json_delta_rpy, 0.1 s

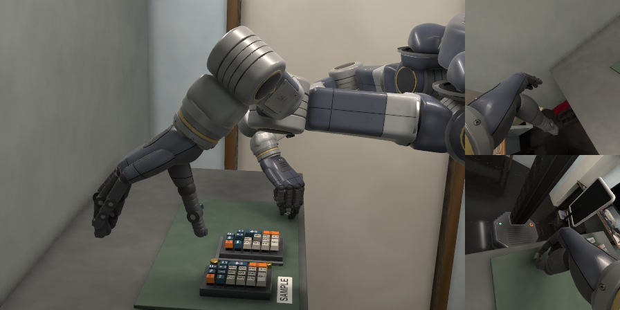R 367 -232 24, 0 0 -100, -75 66 0, 4, tips 15 33 125, 16 60 126, 6 44 74, -10 40 66, -21 39 60. L 523 481 287, 0 0 -100, -100 0 0, 96, tips 15 12 123, 21 -106 124, 4 -106 125, -13 -107 122, -28 -104 102. Base. Camera 344 1189 607, 11 -95 -30, -99 -12 2

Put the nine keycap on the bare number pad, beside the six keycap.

{"right": {"grip": 0.02, "middle": {"middle_x": 0.0, "middle_y": 0.1, "middle_z": -1.0}, "ring": {"ring_x": 0.0, "ring_y": -0.1, "ring_z": -1.1}, "little": {"little_x": -0.2, "little_y": 0.1, "little_z": -1.0}}}
